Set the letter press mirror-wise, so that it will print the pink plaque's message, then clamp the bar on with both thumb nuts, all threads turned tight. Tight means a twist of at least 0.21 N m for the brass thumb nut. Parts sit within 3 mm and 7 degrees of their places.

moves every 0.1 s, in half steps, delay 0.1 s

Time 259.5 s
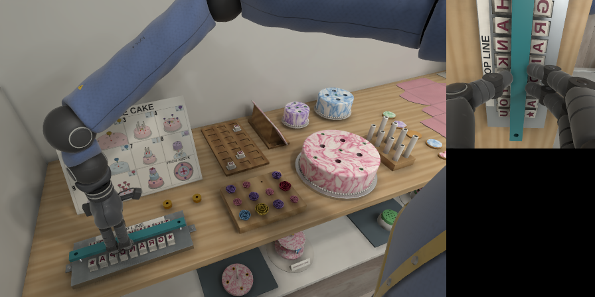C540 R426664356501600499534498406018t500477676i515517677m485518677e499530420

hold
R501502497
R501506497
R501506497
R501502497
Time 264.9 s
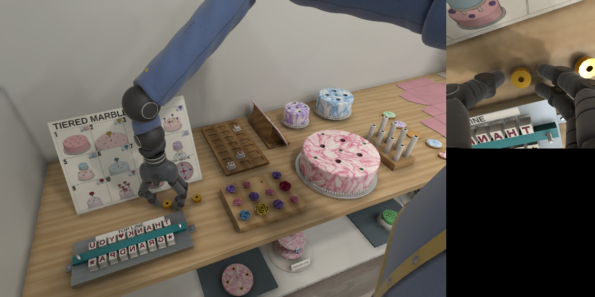C540 R448673394500600500600500501044t500466676i515533678m485533678e522522442

Rt500504500i500496500m500496500
Ri500496500
Rt500504500i500496500m500496500
Rt500504500i500496500m500496500
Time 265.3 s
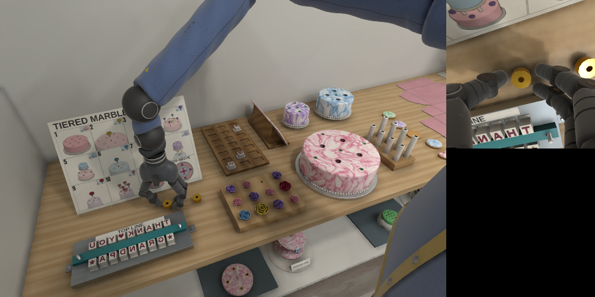C540 R448673394500600500600500501036t500470676i515529678m485529678e522522442

Rt500504500i500496500
Rt500504501i500496501m500496501
Rt500504501i500496501m500496501
Rt500504500i500495500m500496500
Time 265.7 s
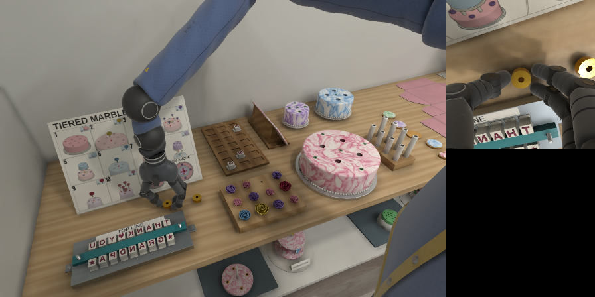C540 R448673394500600500600500501028t500474676i515525678m485525678e522522442

Rt500499500i500494500m500494500
Ri500494500m500499500
Rt500502500i500499500
Rt500509497i500497498m500497498
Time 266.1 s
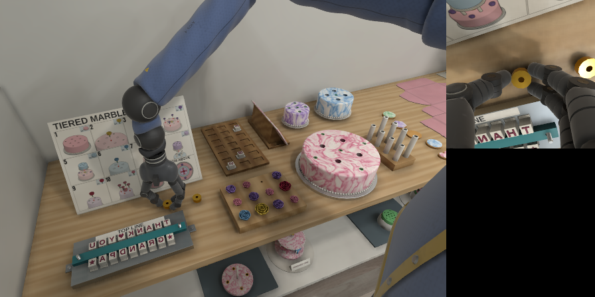C540 R448673394500600500600500501023t500475677i515519679m485521679e522522442

Rt500514495i500494497m500492497
Rt500511496
Ri500493497m500491497
Rt500510497
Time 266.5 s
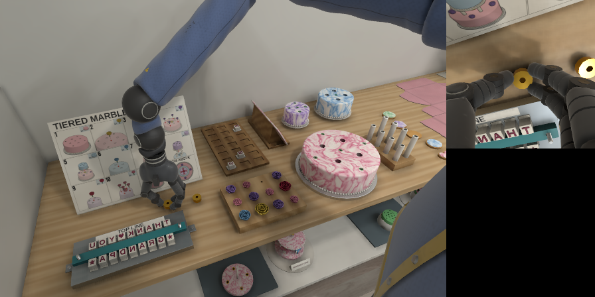C540 R448673394500600500600500501019t500479676i515519678m485521678e522522442

hold
Ri500493498
hold
Rt500511496i500492498m500490497
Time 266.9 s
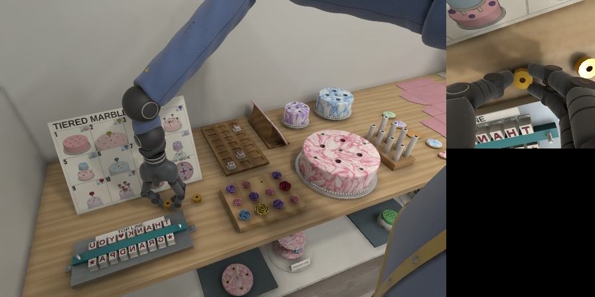C540 R448673394500600500600500501019t500479676i515519678m485521678e522522442

Ri500492497
R501494497
R501480496t500512496
R501462496500498500500i500492497m500489496
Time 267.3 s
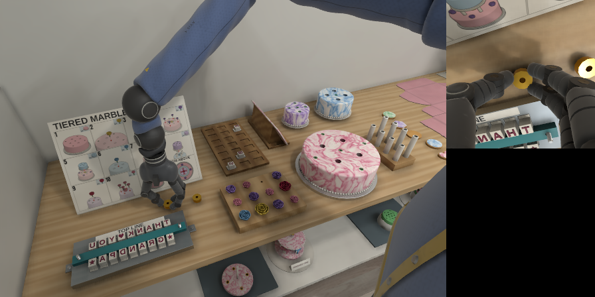C540 R448672394500600500600500501019t500479676i515519678m485521678e522522442

R503448491500480500500t500512495
R506442485500456500500t500513495i500491497m500488496e498446492
R510444478500428500500t500514495i500490497
R514456472500410500500
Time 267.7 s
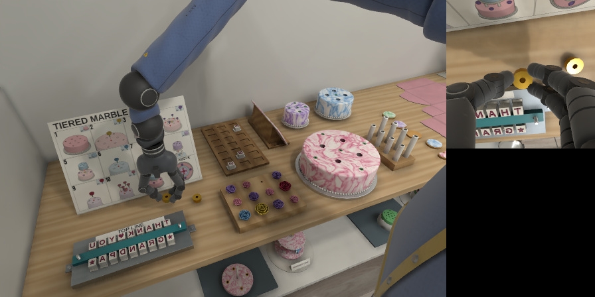C540 R449662392500600500597500523018t500479676i515519678m485521678e523514442

R520468466500400500500
R524474463500398500500m500487496e484452476
R524482458500398500500e481454473
R525490454500398500500e477460469
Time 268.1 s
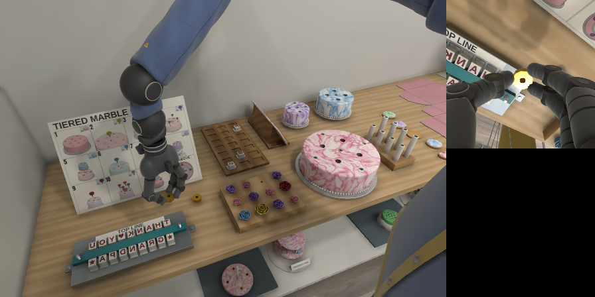C540 R453656386500600500557500582018t500479676i515519678m485521678e521502438

R528496455500398500500e475468468
R526498456500402500500e476478470
R528504451499422498500e487512492
R528510451499448498500e501548516
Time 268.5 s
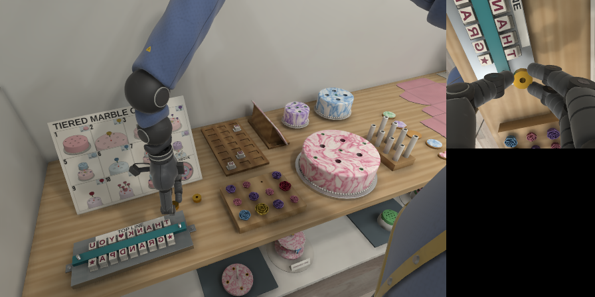C540 R459656376500600500488500599018t500479676i515518678m485521678e516493431

R522518463500474500500e509568529
R515522474e508568525
R508516485e505546515
hold
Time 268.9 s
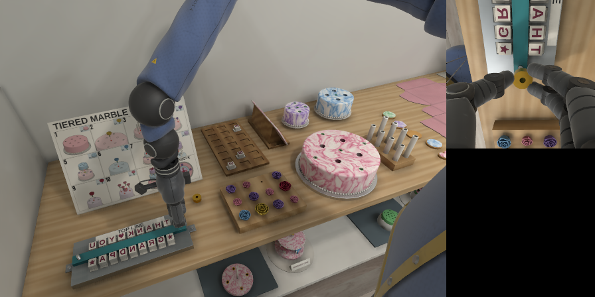C540 R463660369500600500471500596018t500479676i515518678m485521678e516504435

hold
hold
R501496497
hold
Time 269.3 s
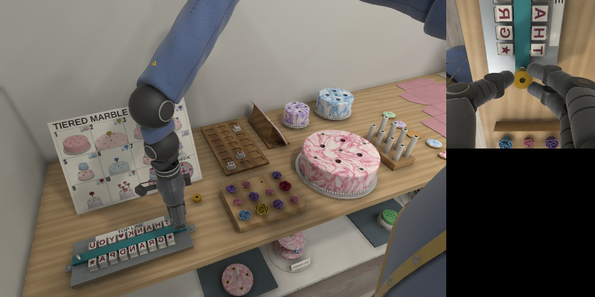C540 R463660369500600500472500596018t500479676i515518678m485521678e517507435

hold
hold
R498500494504500501500e496516499
R495504491509500501500e487522494
R495504491507500502500e494526500
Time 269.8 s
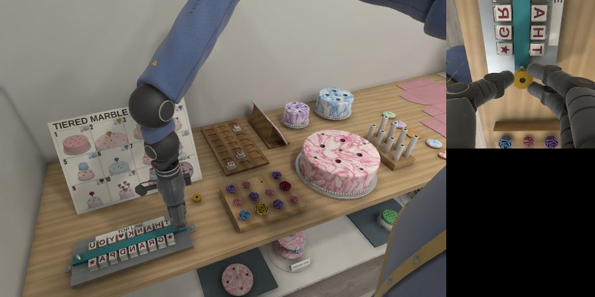C540 R463660369500600501472499596018t500479676i515518678m485521678e516507435

R498502494e502526506
Re508520510
hold
hold
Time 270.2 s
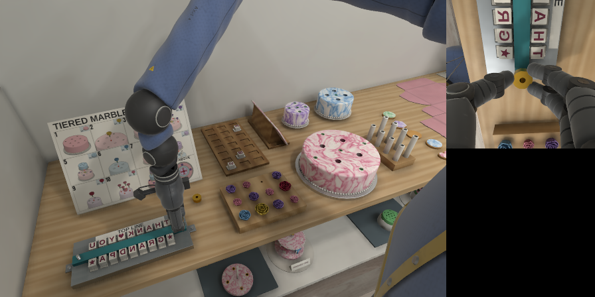C540 R462661369499600504472496596018t500479676i515518678m485521678e516512435

hold
hold
hold
R501498497
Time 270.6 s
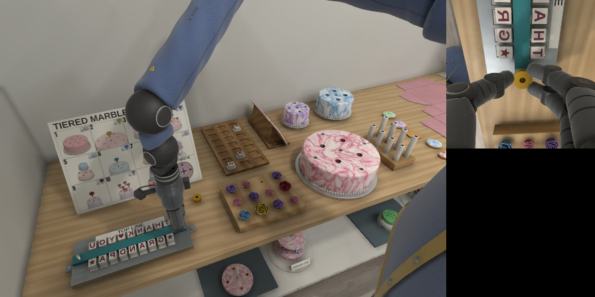C540 R462661368499600504472496596018t500479676i515518678m485521678e516512435

R501500497502500499500
R501502496
R501504496
R501506497
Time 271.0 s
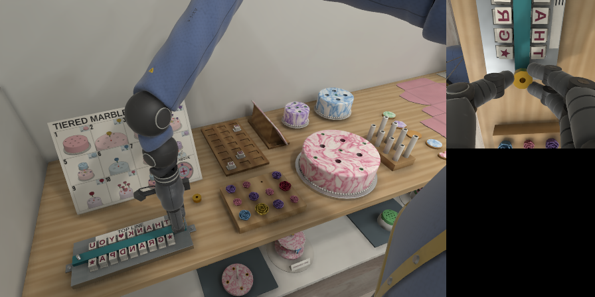C540 R462662368499600505472495596018t500479676i515518678m485521678e515512435

R501508497
R501508497
R501506497
hold
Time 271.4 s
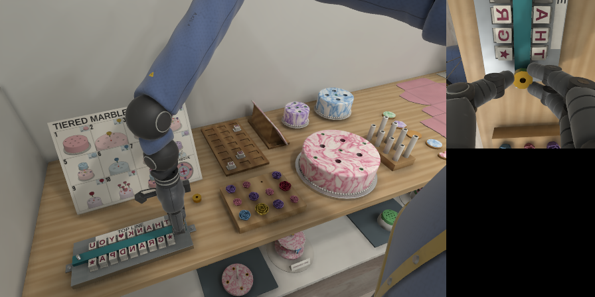C540 R462664368499600505472495596018t500480676i515519678m485521678e515514435

hold
R499500498494546502500
R497500499490592501500
R498500501492608501500t500512495e531540530
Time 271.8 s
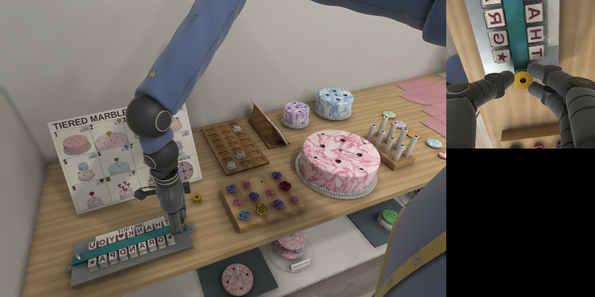C540 R462664369499600502493498600018t500480676i515519678m485522678e516516436

R500500500497608499500
R499500498500604500500
R499500496500600500500i500492497m500488496
R499500498500600500500
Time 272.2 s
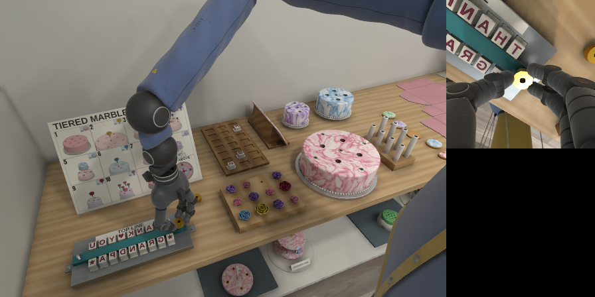C540 R461664369500600500565500576018t500479676i515518678m485521678e521523441

R501500497500600500500e514532512
R501500497501598502500t500512496
R501500497501600502500
R501500497500600500500m500489496
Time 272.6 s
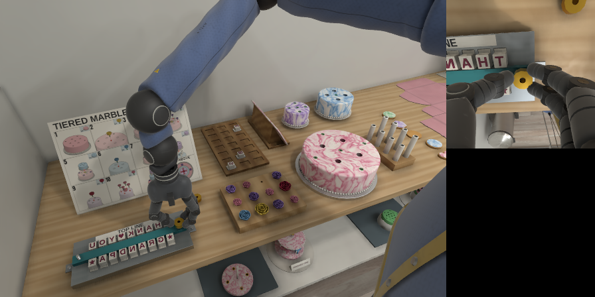C540 R461664370500600500599500514018t500479676i515518678m485521678e524530443

R501500497500600500500e510530505
R501500497500600500500
R501500496500600500500
R501500496500598500500
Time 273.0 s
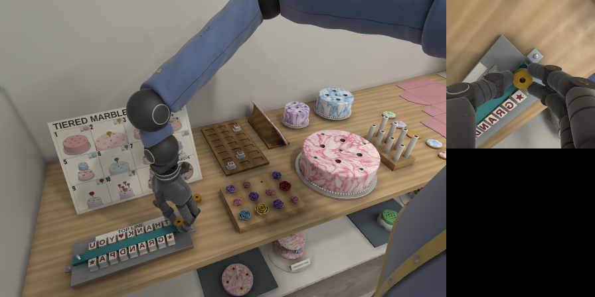C540 R462664370500600500583500444018t500479676i515518677m485521678e527536445

R501500496500600500500e509528503
R501500496502600499500
R501500496502600499500
R501500496501600502500e512526505
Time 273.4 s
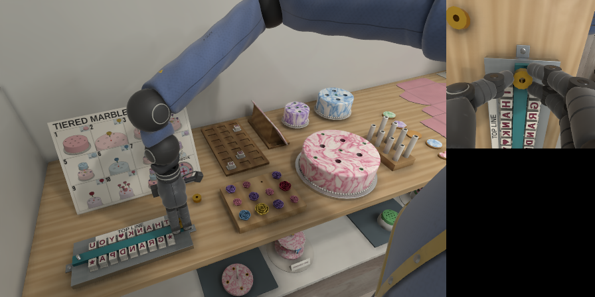C540 R463664370501600500525500403018t500479676i515518677m485521677e529541446

R501500496501600502500
R501500496500600500500
R500500494500600500500
R500500494500598500500e509526501
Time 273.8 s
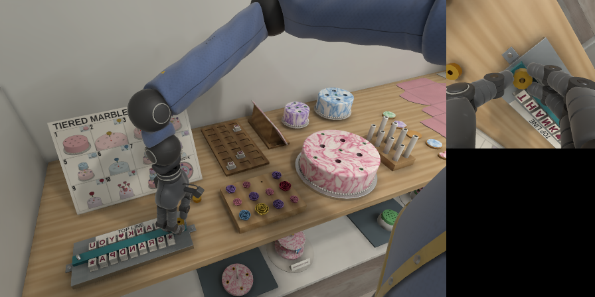C540 R463665370500600500454500411018t500479676i515518677m485521677e531547447

R498500494500598500500
R498500494500600500500
R498500494500600500500e506520500
R498500494500600500500
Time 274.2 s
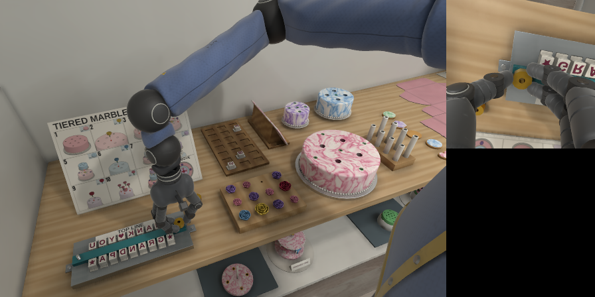C540 R463665369500600500407500464018t500479677i515517677m485521677e532552447

R498500494500598500500e504514499
R498500494500594500500e496488499
R499500496500578500500
R501500496500544500500e501494502
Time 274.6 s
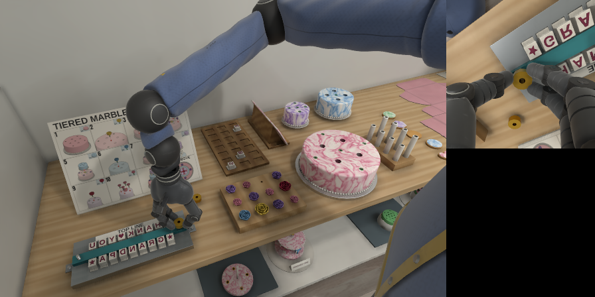C540 R463665369500600500405500532018t500479677i515517677m485521677e532553446

hold
hold
R499498498500498500500t500511496i500494498m500490497e497494499
R498498501500494500500t500504498i500498499m500496499e496480501
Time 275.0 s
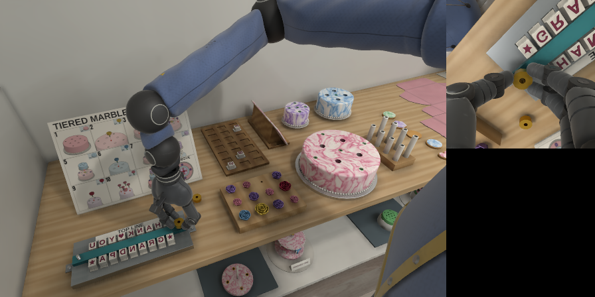C540 R463665369500600500410500543018t500479676i515518677m485521677e532551446

R498500501500488500500t500499500i500501500m500501500e497474503
R500500500500478500500t500499500i500502500m500502500e494474500
R498498501500448500500t500498500i500503500m500504500
R500498500500420500500t500497500i500504500m500504500e496476501
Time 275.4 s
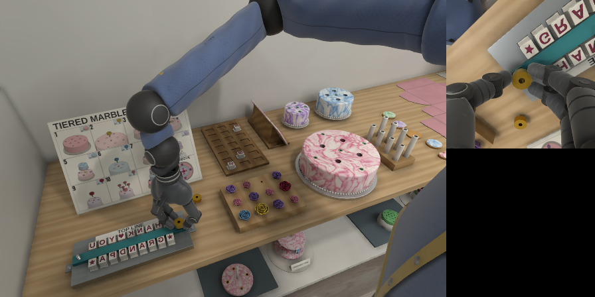C540 R463665369500600500405500531022t500476677i515519677m485522678e530546446

R500496500501406502500t500495499i500506500m500504500
R499498498501400502500t500496500i500505501
R501498497500398500500t500498500e490476495
R501498497500400500500i500502500
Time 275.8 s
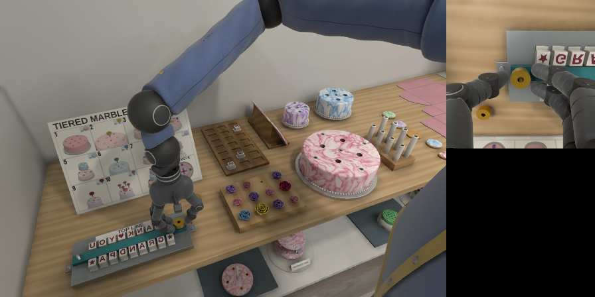C540 R462665370500600500407500462032t500471676i515525678m485526678e529542446

R499496498500400500500
R499498498500400500500i500501500e492476496
R499496498500400500500
R501498497500400500500
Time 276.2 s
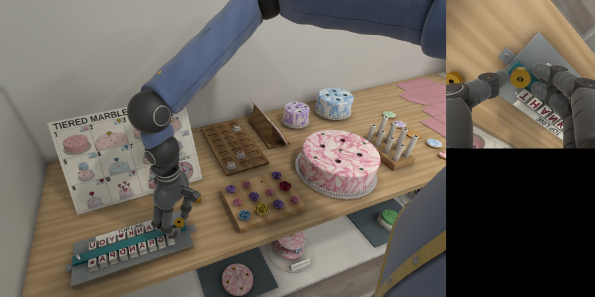C540 R462665370500600500457500410033t500471677i515526678m485527678e526536445

R501498497500406500500e497490499
R499498498500408500500
R499498496501408502500
R499496496501404502500
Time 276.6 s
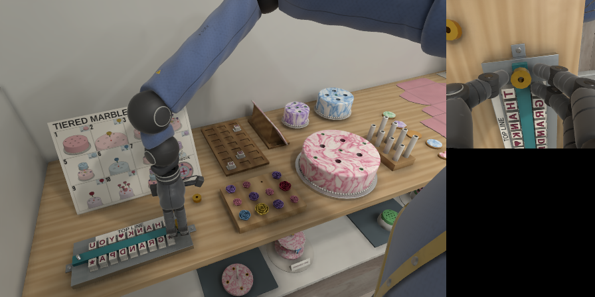C540 R462665370500600500525500403033t500471677i515527678m485527678e525532444

R501496497500400500500e489472491
R501496496500400500500
R501498496500400500500
R501500496500398500500e489470491
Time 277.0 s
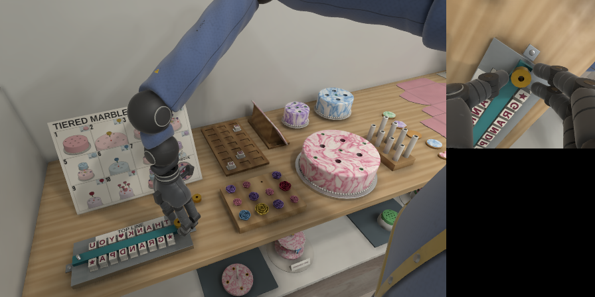C540 R462665369500600500583500444033t500471677i515527678m485527678e522526442

R499498498501398502500
R501496497501398502500
R501496497500398500500e487468487
R501498497500400500500
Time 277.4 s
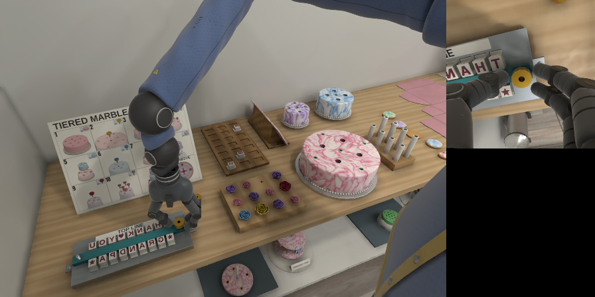C540 R462665369500600500599500516033t500471677i515527678m485527678e520520440

R501498496500400500500
R503498497500400500500e486470483
R501498497500398500500
R501496497500400500500
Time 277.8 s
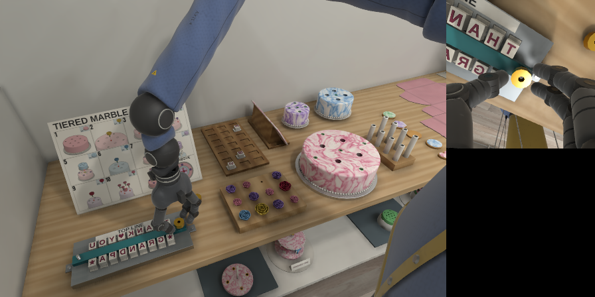C540 R462665369500600500562500578033t500471677i515527678m485527678e516512436

R501496497500400500500e485468480
R501496497500400500500
R501498497500398500500
R501498497500398500500e484468478
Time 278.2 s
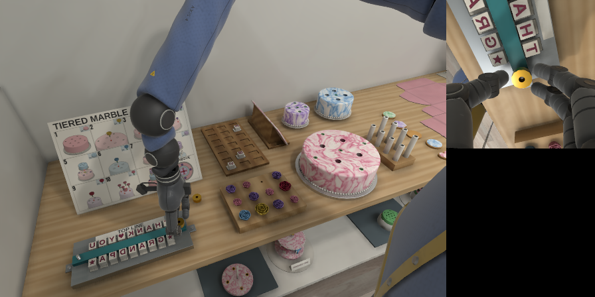C540 R462665369500600500493500600033t500471677i515527678m485527678e513505431

R501498497500400500500
R499496498500418500500
R501498497500458500500
hold
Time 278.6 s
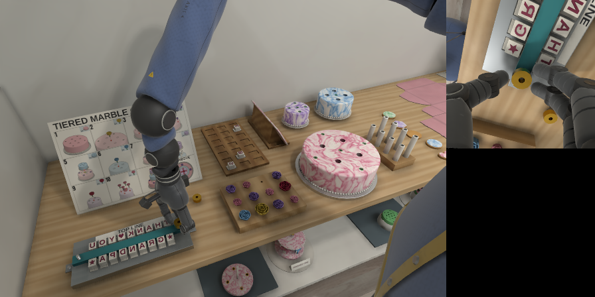C540 R462665369500600500435500576033t500471677i515527678m485527678e509498426

hold
hold
Rt500505500i500495500m500496500
R501498496500502500500e509520516
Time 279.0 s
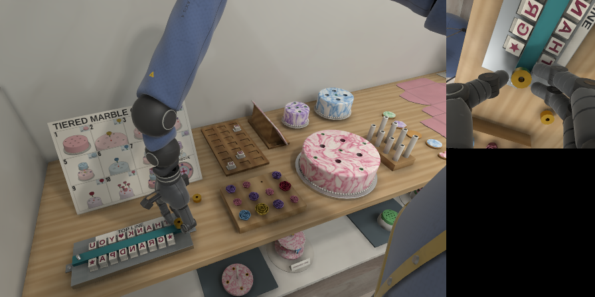C540 R462665369500600500434500575033t500472677i515527678m485527678e509498426

R501498496500504500500t500505500i500495500e514528523
Rt500505500i500495500m500496500e513526521
R499498498500504500500t500505500i500495500
R499498498500506500500t500499500i500495500m500496500
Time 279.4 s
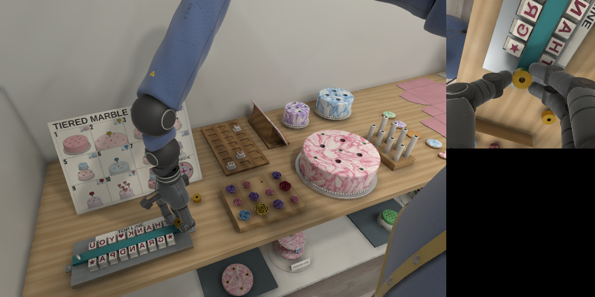C540 R462665369500600500435500576021t500478677i515520678m485522678e511501429

R499498498500514500500t500499500i500500499m500496501
R499498498500526500500i500501500e519536527
R501498497500554500500t500504499i500497500m500499500e527558538
R501500497500578500500t500509497i500493498m500496497
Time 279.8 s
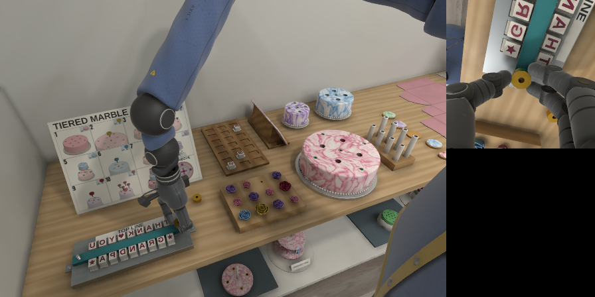C540 R462665369500600500447500585021t500476677i515520678m485519679e513505431

R499500496502592499500t500513495i500489496m500492496
R499498496502596499500t500515494i500488495m500491496
R501498496502600499500t500514495i500489496
R501496497500598500500
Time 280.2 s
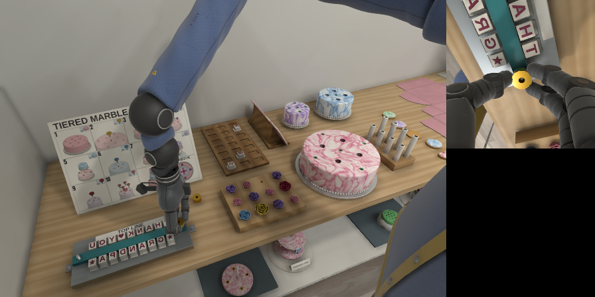C540 R462665369500600500512500599017t500478676i515518678m485518677e517514437

R501496497500598500500e515536514
R501498497500600500500
R501498497502602499500
R501496497500600500500e511530513
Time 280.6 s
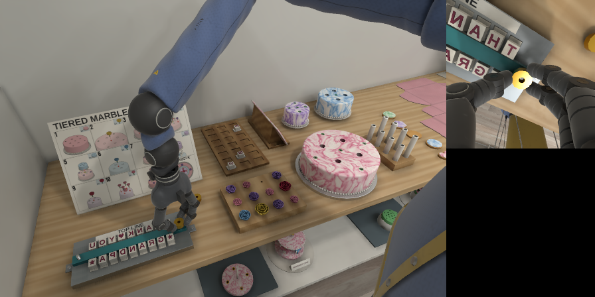C540 R462665369500600500575500566017t500478676i515518678m485518677e520522440

R501498497500600500500
R501498496500600500500
R501496496500600500500
R501496496500600500500e511530507
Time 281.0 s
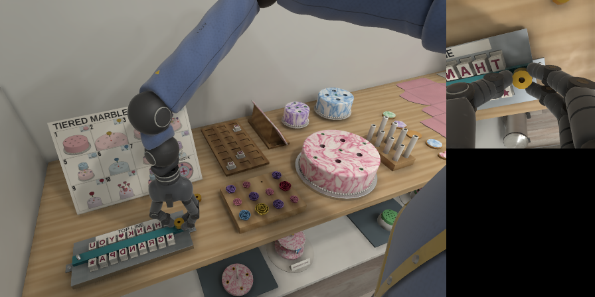C540 R462665370500600500600500498017t500478676i515518678m485518677e523528443

R501496496500596500500
R501496496500592500500e503508501
R501496496500590500500
R501496496500592500500e505514503
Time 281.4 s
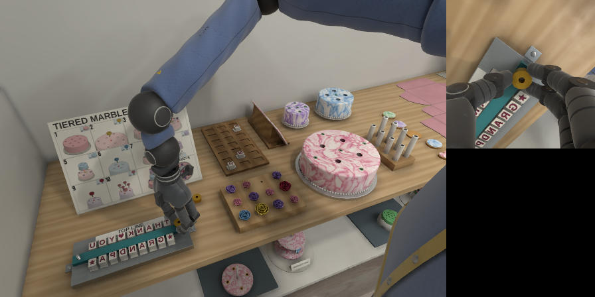C540 R462665370500600500575500434017t500478676i515518678m485518677e525533444

R501496496500596500500
R501496496500598500500
R499496496500600500500
R499496496500602500500e509530503
